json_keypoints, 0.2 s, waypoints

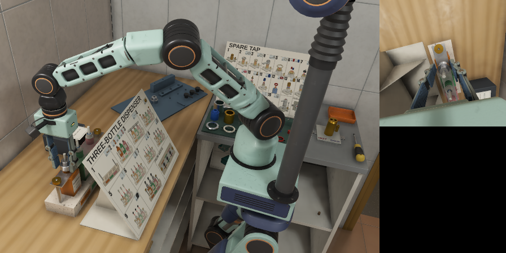R 558 258 1011, 1 0 -100, 100 10 1, 44. Base. Camera -11 902 1722, 23 -79 -57, -95 -32 7
{"arm": {"points": [557.2, 257.9, 1131.0, 526.5, 254.6, 1010.8, 589.8, 260.9, 1011.3]}, "base": [0.0, 0.0, 0.000]}

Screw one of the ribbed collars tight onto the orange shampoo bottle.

{"arm": {"points": [557.7, 249.8, 1130.0, 537.4, 247.6, 1009.9, 579.7, 251.8, 1010.2]}, "base": [-0.1, -0.1, 0.000]}
